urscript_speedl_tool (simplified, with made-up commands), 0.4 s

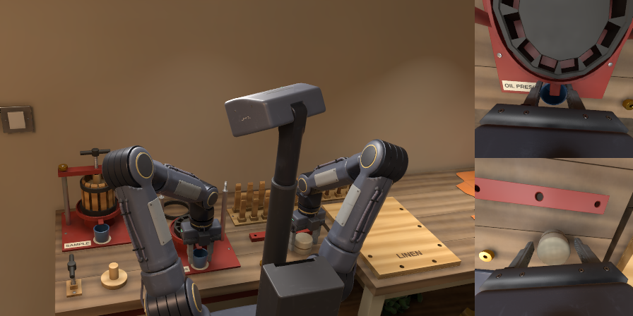R 280 961 1291, 0 100 0, 88 0 48, 82. L -43 956 1182, 0 100 0, 96 0 30, 46. Base. Camera 988, 3 46 89, 100 -7 0

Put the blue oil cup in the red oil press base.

right: speedl(in_tool([-0.001, -0.001, 0.002, 0.00, 0.00, 0.00]), a=5)
right: rq_move(125)
left: speedl(in_tool([-0.001, 0.000, 0.000, 0.00, 0.00, 0.00]), a=5)
left: rq_move(105)
set_base([0.000, 0.000, 0.000])
